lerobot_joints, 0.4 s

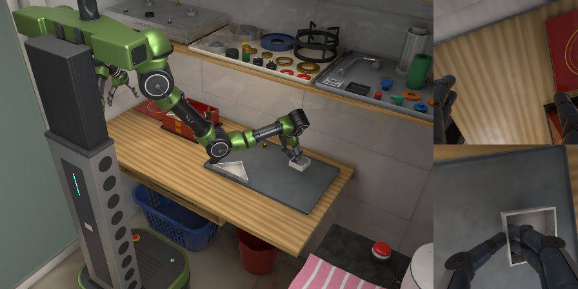R joints 42 29 76 31 -111 62, 543 -572 86, 15 -23 -96, -15 -97 20, 0, tips 0 -6 145, 12 8 146, -12 8 146. L joints 31 -5 134 32 -101 140, 402 343 163, 0 0 -100, 91 -41 0, 126, tips 0 75 145, 12 -74 147, -12 -74 147. Torso joints 633. Base. Camera -796 -1097 1183, 66 47 -59, 57 -82 -1
{"right_j1.pos": 41.6, "right_j2.pos": 28.8, "right_j3.pos": 76.2, "right_j4.pos": 30.9, "right_j5.pos": -110.7, "right_j6.pos": 62.2, "right_grip.pos": 0, "right_thumb_x.pos": 0.0, "right_thumb_y.pos": -6.1, "right_thumb_z.pos": 144.7, "right_index_x.pos": 11.5, "right_index_y.pos": 7.8, "right_index_z.pos": 146.2, "right_middle_x.pos": -11.5, "right_middle_y.pos": 7.8, "right_middle_z.pos": 146.5, "left_j1.pos": 30.6, "left_j2.pos": -4.5, "left_j3.pos": 134.0, "left_j4.pos": 32.2, "left_j5.pos": -101.4, "left_j6.pos": 139.9, "left_grip.pos": 100, "left_thumb_x.pos": 0.0, "left_thumb_y.pos": 75.2, "left_thumb_z.pos": 145.4, "left_index_x.pos": 11.5, "left_index_y.pos": -74.1, "left_index_z.pos": 146.5, "left_middle_x.pos": -11.5, "left_middle_y.pos": -74.1, "left_middle_z.pos": 146.5, "t1.pos": 633.0, "forward.pos": 0.0, "left.pos": 0.0, "turn_left.pos": 0.0}

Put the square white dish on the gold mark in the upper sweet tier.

{"right_j1.pos": 28.8, "right_j2.pos": 15.7, "right_j3.pos": 100.1, "right_j4.pos": 32.9, "right_j5.pos": -109.1, "right_j6.pos": 87.0, "right_grip.pos": 0, "right_thumb_x.pos": 0.0, "right_thumb_y.pos": 17.0, "right_thumb_z.pos": 130.7, "right_index_x.pos": 11.5, "right_index_y.pos": -11.4, "right_index_z.pos": 136.1, "right_middle_x.pos": -11.5, "right_middle_y.pos": -12.4, "right_middle_z.pos": 136.2, "left_j1.pos": 30.6, "left_j2.pos": -4.5, "left_j3.pos": 134.0, "left_j4.pos": 32.2, "left_j5.pos": -101.4, "left_j6.pos": 139.9, "left_grip.pos": 100, "left_thumb_x.pos": 0.0, "left_thumb_y.pos": 75.2, "left_thumb_z.pos": 145.4, "left_index_x.pos": 11.5, "left_index_y.pos": -74.1, "left_index_z.pos": 146.5, "left_middle_x.pos": -11.5, "left_middle_y.pos": -74.1, "left_middle_z.pos": 146.5, "t1.pos": 633.1, "forward.pos": 0.0, "left.pos": 0.0, "turn_left.pos": 0.0}
